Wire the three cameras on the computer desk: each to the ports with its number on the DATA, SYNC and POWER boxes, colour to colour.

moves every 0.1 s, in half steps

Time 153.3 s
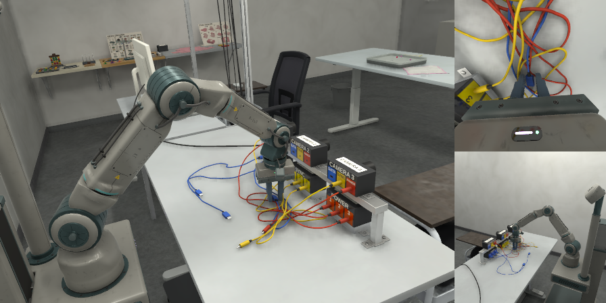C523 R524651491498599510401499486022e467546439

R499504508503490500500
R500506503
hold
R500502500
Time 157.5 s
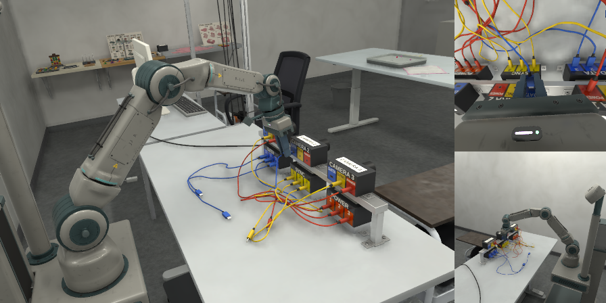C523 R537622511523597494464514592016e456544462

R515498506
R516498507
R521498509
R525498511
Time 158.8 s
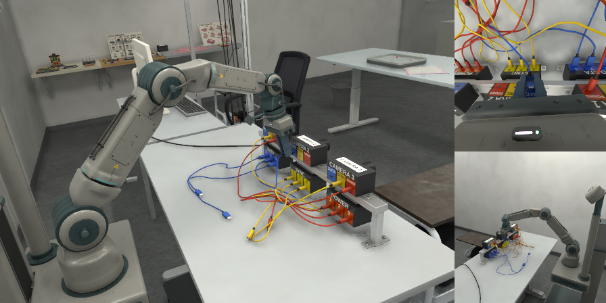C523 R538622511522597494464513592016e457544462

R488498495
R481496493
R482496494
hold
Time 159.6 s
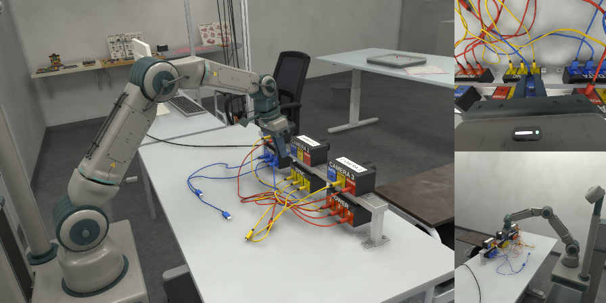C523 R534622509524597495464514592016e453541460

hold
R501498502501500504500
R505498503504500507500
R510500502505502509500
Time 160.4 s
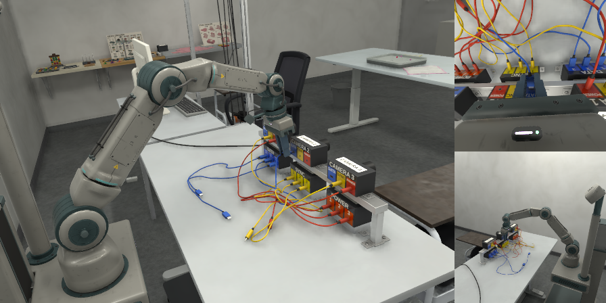C523 R537622510517598498464508593016e458544460

R511500504
R511498504
R511498504
hold
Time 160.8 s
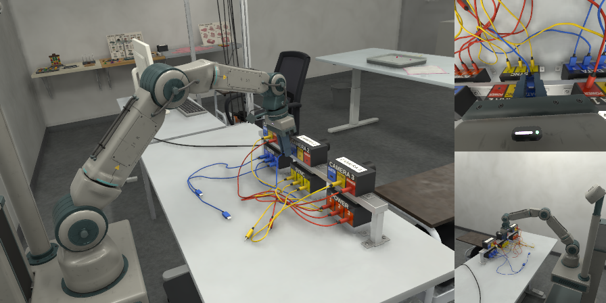C523 R538622511516599497464509593016e459546461

hold
hold
R504500502
R499500498
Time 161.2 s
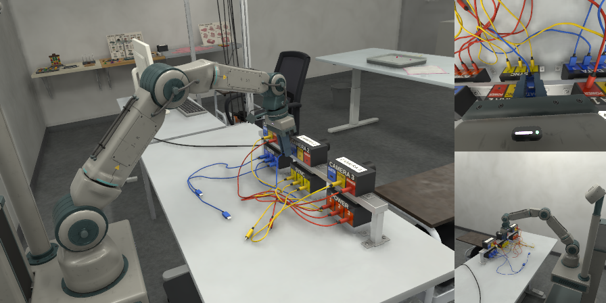C523 R538622511517599497464508593016e459546461

R492498496
R488498495
R488498495
R488500495
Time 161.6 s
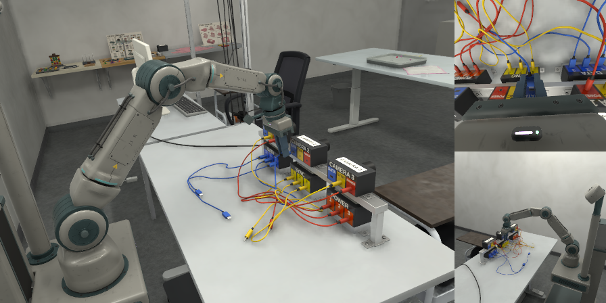C523 R535622510518598498464508593016e457543459

R489500496
R492498496
hold
hold
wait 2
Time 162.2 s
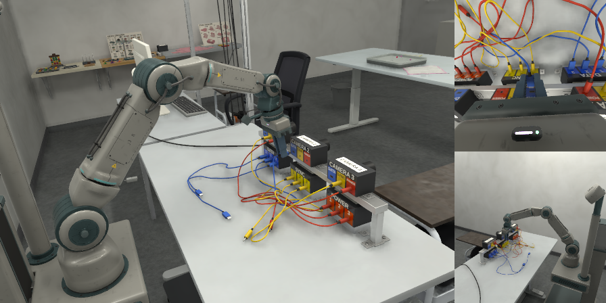C523 R534622509518598498464508593016e456542459

hold
R505502503
R514502507503500500500
R516502507
R514500504
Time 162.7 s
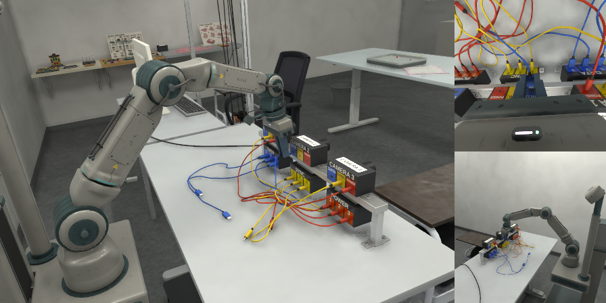C523 R536622510517598499464507593016e457544459

R510498502
R510500502
R511500504
R511500504
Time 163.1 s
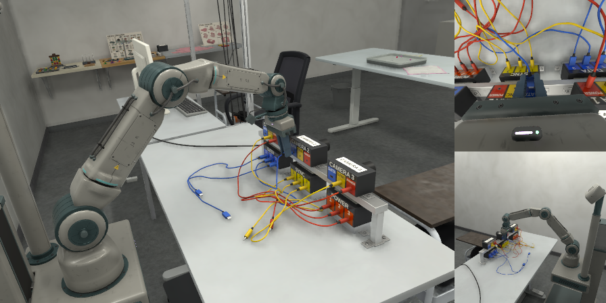C523 R537622511517599499464507593016e459545460

hold
hold
R510500505498500494500
R511500504495500494500
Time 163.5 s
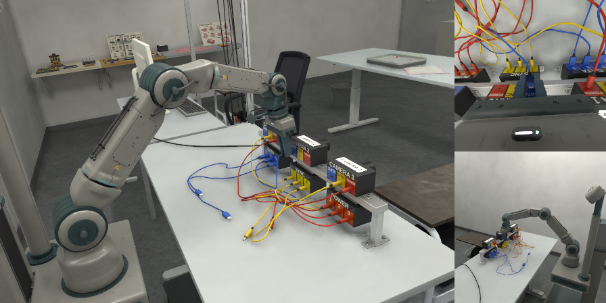C523 R538622511517599498464508593016e459545461

R511500504495498494500
hold
hold
R510500505510500499500
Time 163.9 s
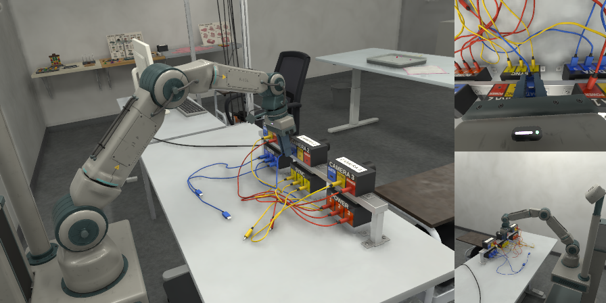C523 R538622511518598495464511593016e459546462

R510500505515500503500
R510500505514500501500
hold
hold
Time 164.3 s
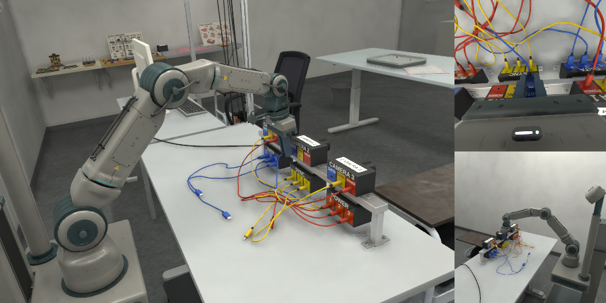C523 R538622511515599502464504593016e459545459

R514500504
R515500506
R519500507
R523500509
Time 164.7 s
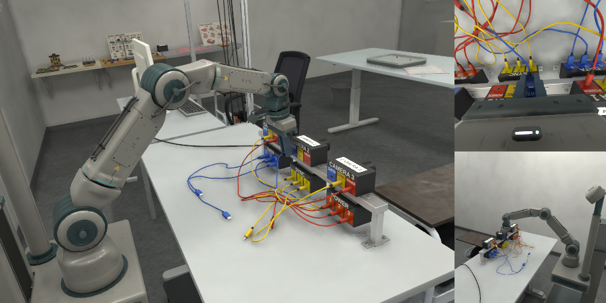C523 R538622511514599502464504593016e460546459

R525500511
R527500511
hold
hold
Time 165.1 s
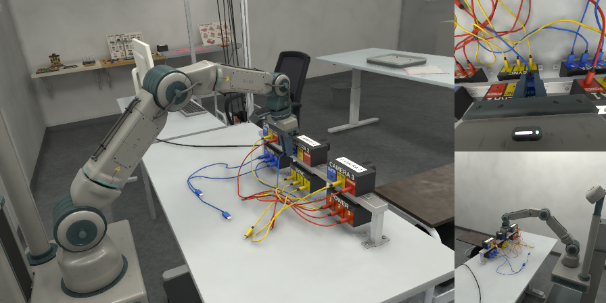C523 R539622511514599502464504593016e461547460

R514500504
R507500502
R502500499
R496500498
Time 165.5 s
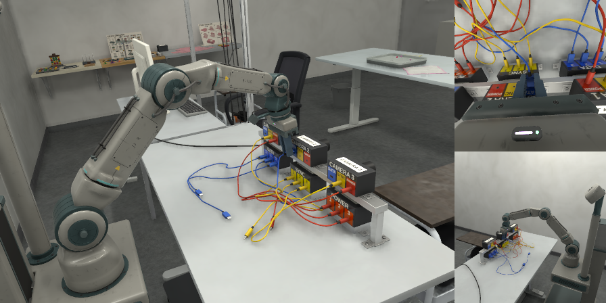C523 R539622511516599503464503593016e460546459

hold
R497498497
hold
hold
R500498500
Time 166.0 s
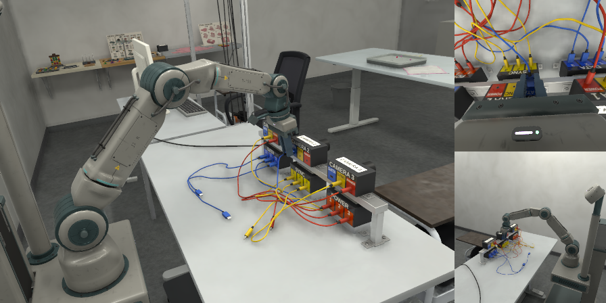C523 R539622511517599503464503593016e459545459

hold
hold
hold
R499500498500500500512
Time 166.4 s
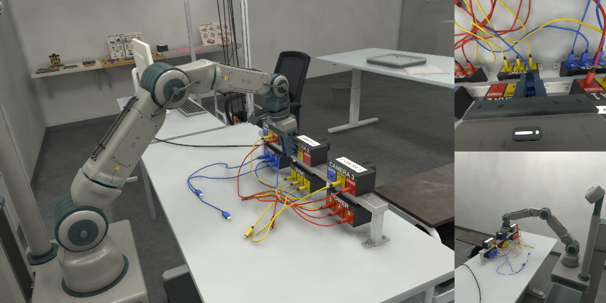C523 R539622511517599503464503593016e459545459

R496498498
R495498497
hold
R497490497
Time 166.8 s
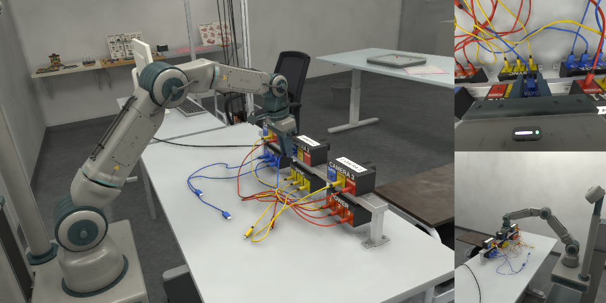C523 R538622511517599503464503593028e459544459

R495466494
R489438481500508500500
R477422457502526499500
R470424436502546496494
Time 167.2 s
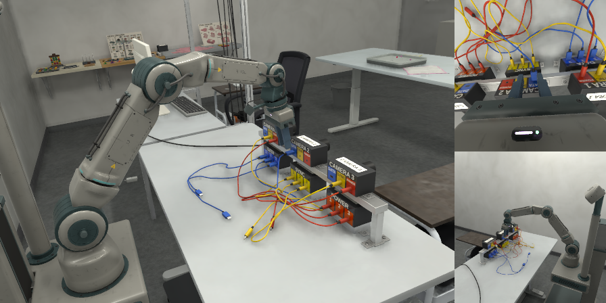C523 R536611507517598502471503596028e454540456

R466440432500566494500
R467462436500578494500
R467476439499582493500
R461482439499582493500
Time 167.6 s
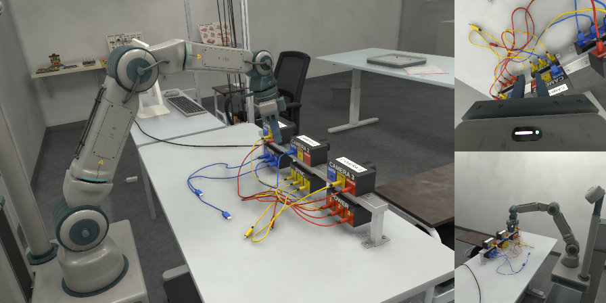C523 R530602495520598494515503599022e442532452

R458490441498582494500
R455498444498582494500
R452504443495582494500
R451512445493582495500
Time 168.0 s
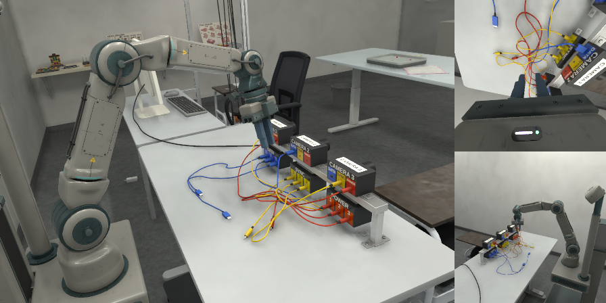C523 R521601483518596481567502574022e434528450

R458524447493582495500
R469536448495584497500
R481546450493584498500
R492552457492582499500
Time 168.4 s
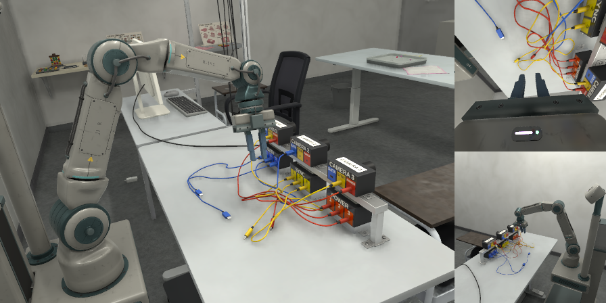C523 R513607471504595468598502517022e434528452

R502556465492582499500
R508558467492582499500
R514560470493582501500
R519568473494578502500
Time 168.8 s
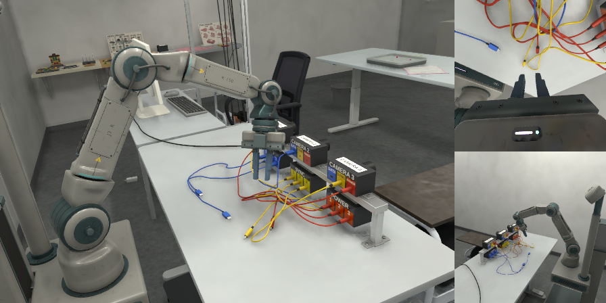C523 R513618464487593465594501467022e444535458

R524582469494570502500
R524592469495554504500
R520588478498530501500
R512568487
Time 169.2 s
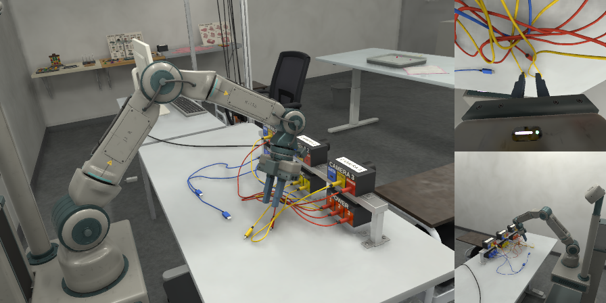C523 R518637458469591471569501428022e458545462

R505542496
R500520500
R500508500
hold
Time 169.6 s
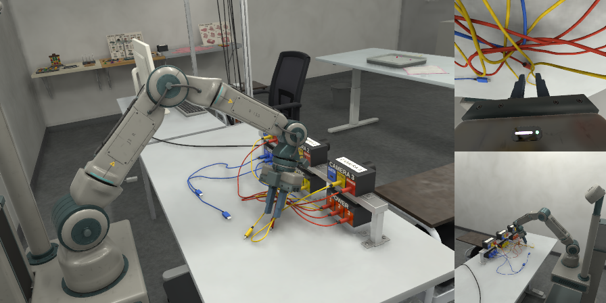C523 R519643457470591472569500428022e460547463

hold
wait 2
R497496503502494499500
R494492502505486496500
R497492503511472491500
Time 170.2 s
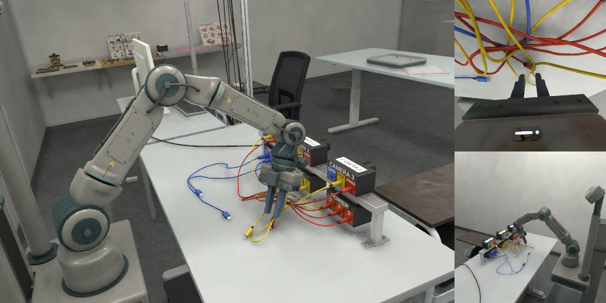C523 R518642458471592472571501430022e458546462

R501496502515458487500
R505498503520450486500e467460465
R504498505521450488500
R500494503516464491500
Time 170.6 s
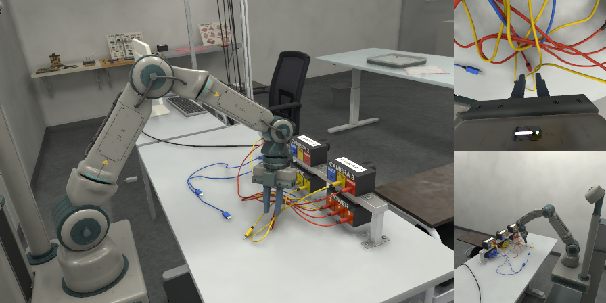C523 R519642458489597478591501458022e452538456

R495492504509478495500
R497498503504490499500
R498506501
R500510500
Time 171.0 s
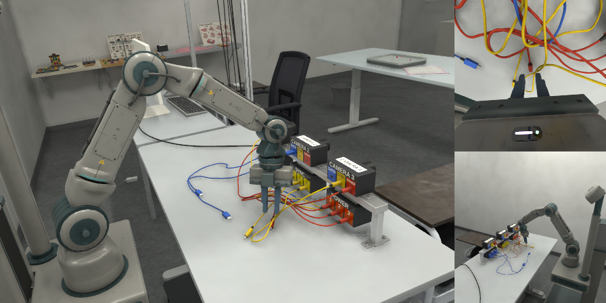C523 R518641459493598481595501467022e450536454

hold
R500502500
hold
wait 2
R506500516506500498497
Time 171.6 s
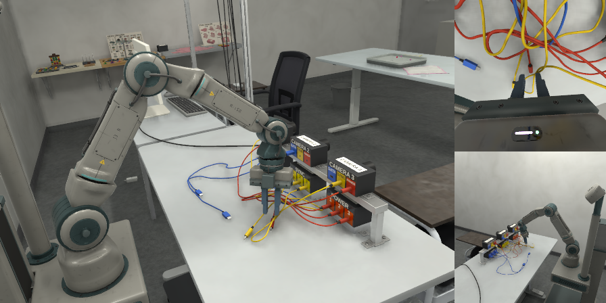C523 R518642459493598481594501467022e450536454

R513504531510500497500
R514520532516502494500
R508536519518502493500
R501540502515502496500
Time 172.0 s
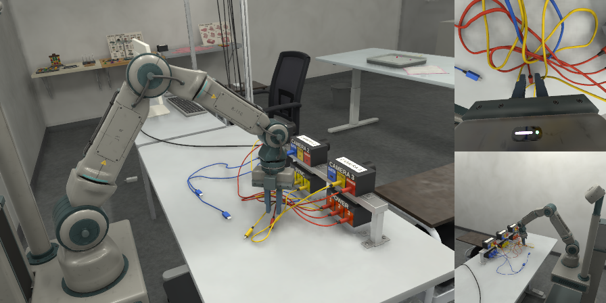C523 R520646464496600491594501466019e452537453

R497536490509500498500
R492524475
R489510468502500499500
R492500475
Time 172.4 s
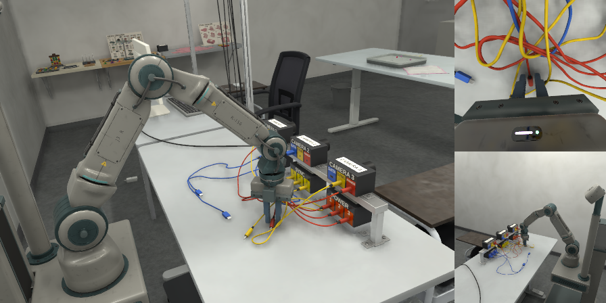C523 R519651461497600495594501466019e453537451

hold
hold
R500500500500500500482
hold
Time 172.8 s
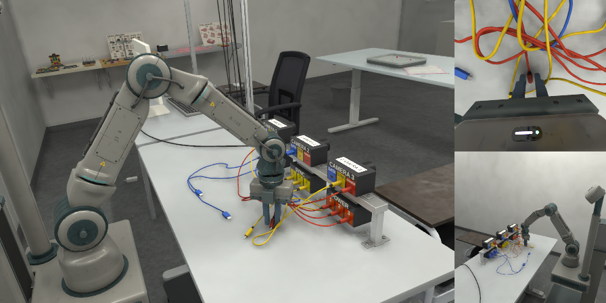C523 R519651459498600495594501466013e453537450

hold
hold
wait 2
R503484513
R507462523500498500500
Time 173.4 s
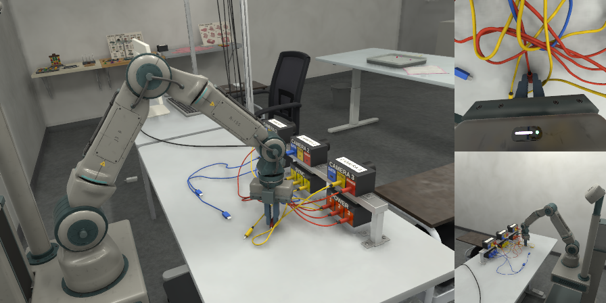C523 R519650460497600495594501466010e452537451

R508432522497484500500
R505416512493466501500
R504418507490446501500
R505430509488432502500
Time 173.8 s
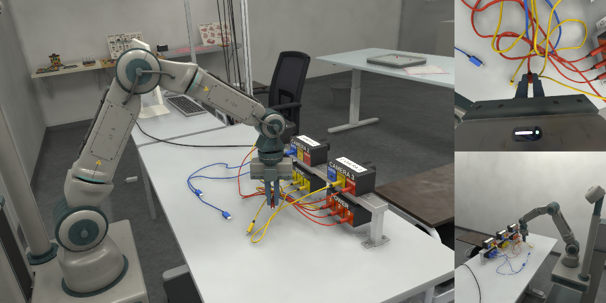C523 R520635463499600491599500488010e447533449

R506438510487424500500
R508442509486422499500
R508442512486422496500
R510444515486422493500
